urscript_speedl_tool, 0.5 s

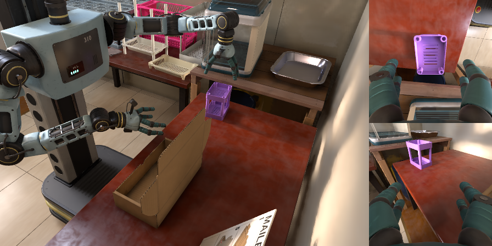R -101 651 854, 86 31 41, 43 0 -90, 104, tips 19 -60 131, 19 60 131, -19 60 131, -19 -60 131. L 175 532 1055, 0 100 0, -92 0 40, 112, tips 19 66 131, 19 -66 131, -19 -66 131, -19 66 131. Base. Camera 1352, 1 61 79, 100 -2 0

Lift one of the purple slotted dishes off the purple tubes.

speedl(in_tool([0.000, 0.000, 0.000, 0.00, 0.00, 0.00]), a=5) # right
rq_move(18) # right
set_thumb([0.000, 0.000, 0.000]) # right
set_index([0.000, 0.000, 0.000]) # right
set_middle([0.000, 0.000, 0.000]) # right
set_ring([0.000, 0.000, 0.000]) # right
speedl(in_tool([0.000, -0.001, 0.147, 0.00, 0.00, 0.02]), a=5) # left
rq_move(0) # left
set_thumb([0.000, 0.000, 0.000]) # left
set_index([0.000, 0.000, 0.000]) # left
set_middle([0.000, 0.000, 0.000]) # left
set_ring([0.000, 0.000, 0.000]) # left
set_base([0.000, 0.000, 0.000])
